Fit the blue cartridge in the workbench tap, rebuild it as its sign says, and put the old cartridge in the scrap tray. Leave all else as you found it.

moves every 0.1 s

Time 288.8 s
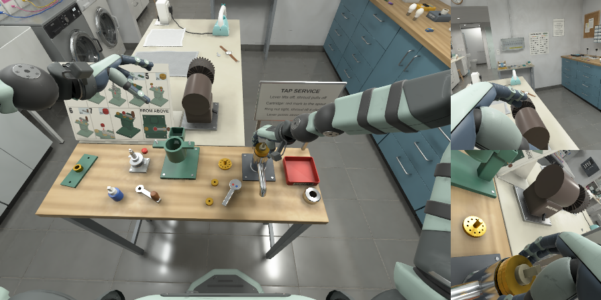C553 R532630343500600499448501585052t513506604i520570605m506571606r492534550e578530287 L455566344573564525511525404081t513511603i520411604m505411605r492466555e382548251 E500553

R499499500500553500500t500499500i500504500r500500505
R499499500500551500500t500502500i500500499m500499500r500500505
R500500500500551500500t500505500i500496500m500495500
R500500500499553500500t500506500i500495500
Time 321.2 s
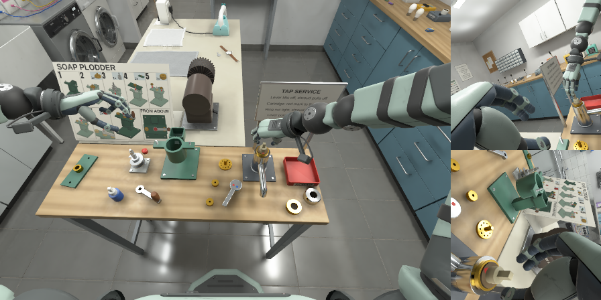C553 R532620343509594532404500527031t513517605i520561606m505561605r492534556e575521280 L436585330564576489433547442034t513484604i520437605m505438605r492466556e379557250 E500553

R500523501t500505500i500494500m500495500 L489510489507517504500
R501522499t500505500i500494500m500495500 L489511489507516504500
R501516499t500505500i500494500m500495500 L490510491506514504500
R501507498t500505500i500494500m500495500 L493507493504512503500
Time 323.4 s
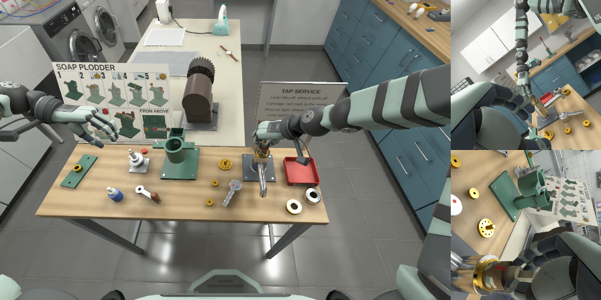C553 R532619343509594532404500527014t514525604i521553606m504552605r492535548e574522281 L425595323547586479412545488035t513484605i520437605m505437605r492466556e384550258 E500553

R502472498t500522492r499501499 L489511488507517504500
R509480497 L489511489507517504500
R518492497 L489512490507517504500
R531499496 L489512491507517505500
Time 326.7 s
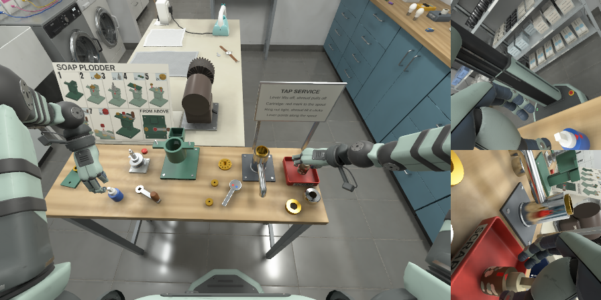C553 R570646338509594532404500527041t513513604i520566605m505566605r491534555e598542282 L409629312500600500459500591035t513484605i520437605m505437605r492466556e428536291 E500553

R500489499 L499510500
R499478498 L499520502e494515506
R497470496498500500500 L499525502
R496468492496500501500t500498500i500502500m500502500 L498524502t500498500i500502500m500502500
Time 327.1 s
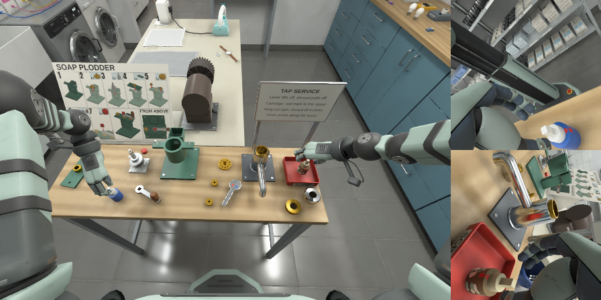C553 R570638338509595531404500527041t513513604i520566605m505566605r491534555e597535279 L409636313500600500459500591035t513484605i520437605m505437605r492466556e426541293 E500553

R492477480494500502500t500495500i500506500m500505500 L499522501t500494500i500505500m500505500
R488488469493500502500t500492500i500509500m500508500 L500518500
R485498462492500503500t500492500m500508500 L500516499t500495500i500505500m500505500
R483503458491500503500i500504500 L500514499t500496500i500505500m500505500
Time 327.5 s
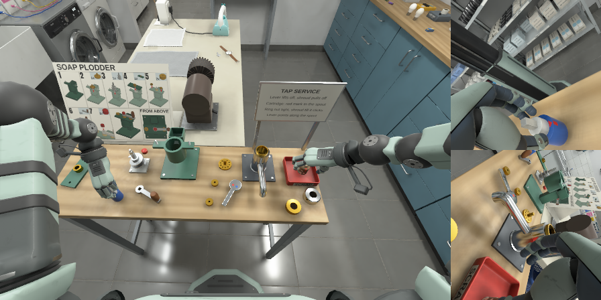C553 R564632323505598520404500527057t512505604i520574605m505575605r491534555e596527273 L409645314500600500459500591023t513478605i520443605m505443605r492466556e425548296 E500553

R483505456490500503500 L501508498t500496500i500505500m500505500
R483506458490500503500 Lt500496500i500505500m500505500
R486510466491500503500 L500499499t500501500i500501500m500505500
R490516475492500502500 Lt500492498i500504499m500503499r500500499
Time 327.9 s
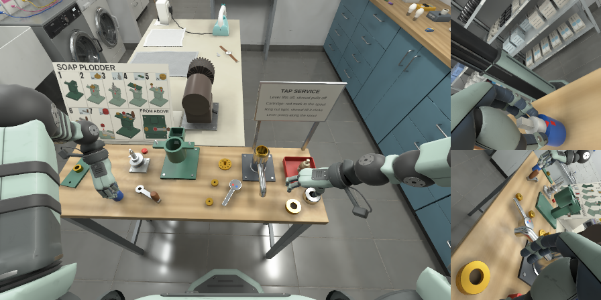C553 R558636307502600506404500527060t512503604i520575605m505576605r491534555e595526272 L409647314500600500459500591018t513478605i520447606m505447606r492466556e425549296 E500553

R495518486493500502500 Lt502482494i499508497m500506496r500500497
R499517496495500501500 Lt502475490i498511496m500509495
R501510500 Lt502477491r500500498
R501503499 Li498512496m499511496r500500498
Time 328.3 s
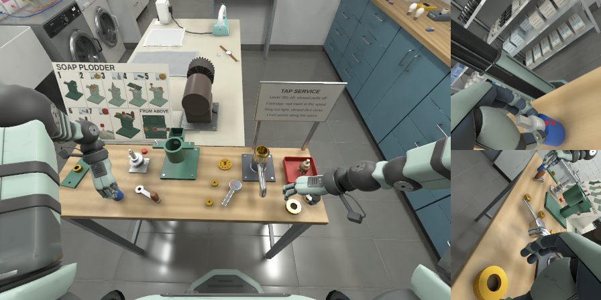C553 R557642304501600500404501527060t512503604i520575605m505576605r491534555e596531276 L409647314500600500459500591015t513474604i520447605m506447605r492466553e425550296 E500553

Lr500500498
Lm499512495r500500498
L500498499
L500488499r500500498
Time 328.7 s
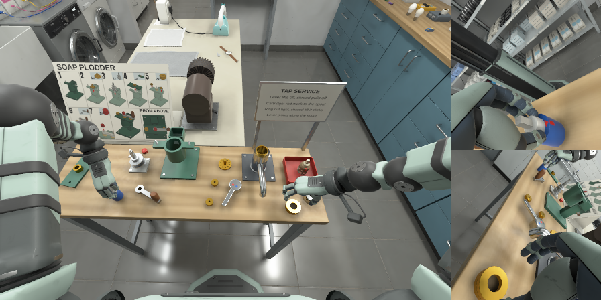C553 R557642304501600500404501527060t512503604i520575605m505576605r491534555e596531276 L409646314500600500459500591015t513474604i520447605m505447605r492466550e425549296 E500553

L500477499
L501470499500498500500
L501467498500496500500r500499498
L500466498500494500500
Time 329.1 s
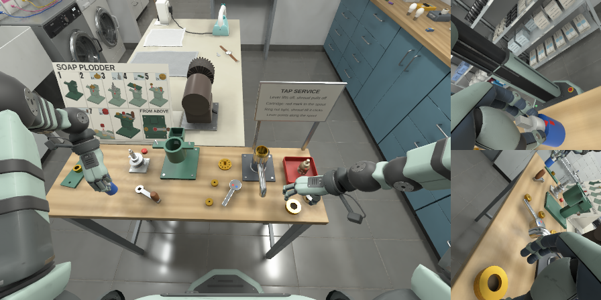C553 R557642304501600500404501527060t512503604i520575605m505576605r491534555e596531276 L409635314500600500456500590015t513474604i520447605m505447605r492466549e425541292 E500553

L500466499500492500500
L500467499499491500500
L501468499499490499500r500499499
L505472500500488499500
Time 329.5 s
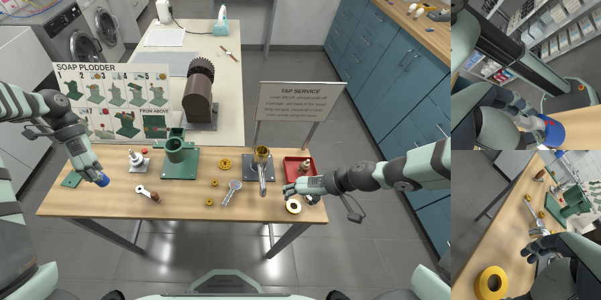C553 R557642304501600500404501527060t512503604i520575605m505576605r491534555e596531276 L409620314500600500444501583015t513474604i520447605m505447605r492465547e420532285 E500553

L509476501500487500500
L516480502500486500500
L525484504499485500500
L537491507499485500500
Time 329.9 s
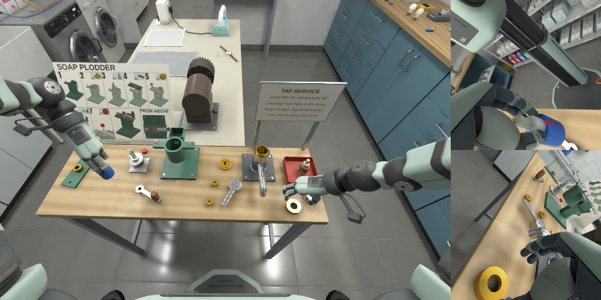C553 R557642304501600500404501527060t512503604i520575605m505576605r491534555e596531276 L418611316500600499426501567015t513474604i520447605m505447605r492464547e416526278 E500553

L547497510500484500500
L552500511500483500500
L553501511500483499500e500500500
L553501511500482499500
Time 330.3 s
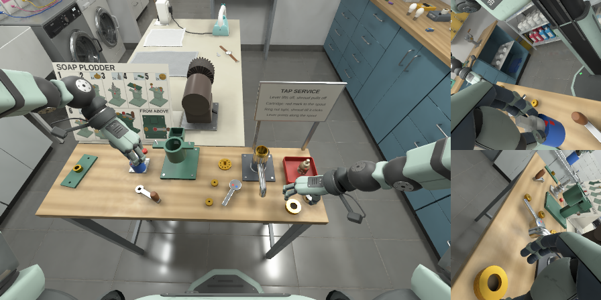C553 R557642304501600500404501527060t512503604i520575605m505576605r491534555e596531276 L441611321501600499411502546015t513474604i520447605m505447605r492464547e416525276 E500553

L552501510500482500500
L552501510500483500500
L553501511500483499500
L553502511500483499500
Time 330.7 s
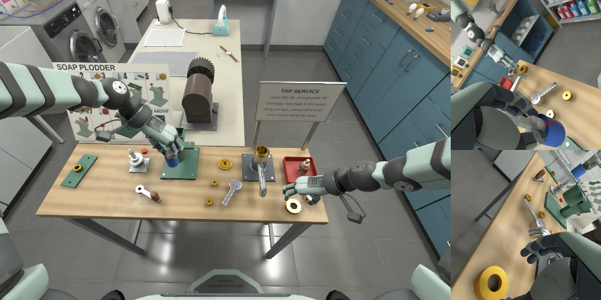C553 R557642304501600500404501527060t512503604i520575605m505576605r491534555e596531276 L461612326502600499403502524015t513474604i520447605m505447605r492464547e420525279 E500553

L553502511500483500500
L552501511500484500500
L552501511501485499500
L552502511501485499500
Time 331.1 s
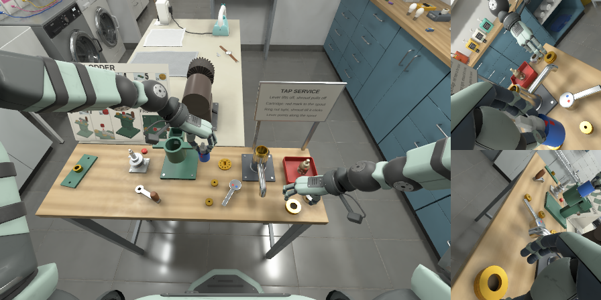C553 R557642304501600500404501527060t512503604i520575605m505576605r491534555e596531276 L488613332502600499400502497015t513474604i520447605m505447605r492464547e429525284 E500553

L552501511500486500500
L552501511500488500500
L552501511501489500500
L551501511501491500500
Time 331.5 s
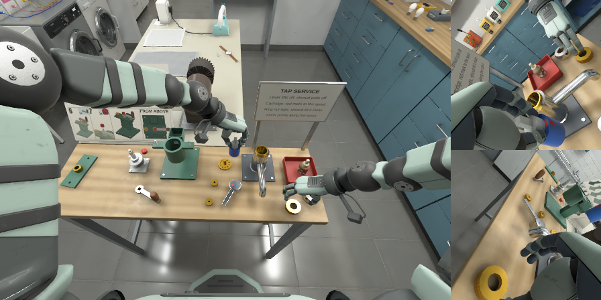C553 R557642304501600500404501527060t512503604i520575605m505576605r491534555e595531276 L511614338502600499402502479015t513474604i520447605m505447605r492464547e444528289 E500553

L550500511500492499500e533516511
L546499510500493499500e531516509
L539500508501495500500e530515506
L524504504501497500500
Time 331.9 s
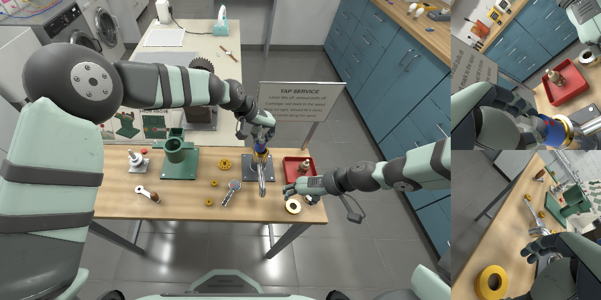C553 R557642304501600500404501527060t512503604i520575605m505576605r491534555e595531276 L529614342502600499404502471015t513474604i520447605m505447605r492464547e458534292 E500553

L510508501
L501506500
hold
hold
